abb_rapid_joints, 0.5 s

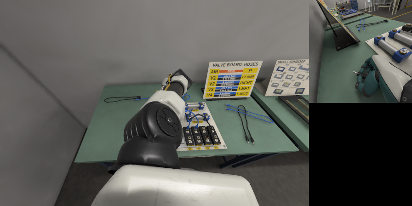R joints -55 66 52 68 -64 -158, -193 -802 21, -29 -61 -74, -82 55 -15, 2, tips 18 34 107, 18 56 109, 7 45 63, -10 43 56, -22 42 51. Torso joints 440. Base. Head -85 49. Camera -5 -85 680, 6 -65 -76, -100 -9 0
MoveAbsJ [-55.0,66.2,51.9,67.7,-63.7,-158.3], vmax, fine, tool0;
g_MoveTo 2.0;
Set_thumb [17.6,33.7,106.7];
Set_index [18.4,56.0,108.9];
Set_middle [6.6,45.3,62.9];
Set_ring [-9.8,43.0,55.9];
Set_little [-21.7,41.9,51.0];
Set_torso [440.4];
Set_base [0.0,0.0,0.0];
Set_head [-84.9,48.9];

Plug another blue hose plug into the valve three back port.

MoveAbsJ [-56.2,68.9,51.7,63.4,-73.4,-154.9], vmax, fine, tool0;
g_MoveTo 0.0;
Set_thumb [18.6,41.7,102.7];
Set_index [20.4,47.0,103.9];
Set_middle [6.6,45.4,62.4];
Set_ring [-10.0,43.2,56.6];
Set_little [-21.3,41.9,51.2];
Set_base [0.0,-0.1,0.0];
